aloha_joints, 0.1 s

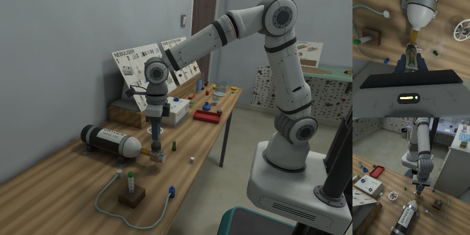R joints -31 21 100 -1 59 -167, 504 268 146, 1 -1 -100, 32 -95 1, 29. Torso joints 379. Camera 192 828 532, 35 -82 -45, -91 -41 4
[-0.547, 0.374, 1.740, -0.009, 1.025, -2.918, 0.26, 0.379]

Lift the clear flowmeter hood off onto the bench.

[-0.546, 0.354, 1.715, -0.009, 1.069, -2.918, 0.00, 0.379]
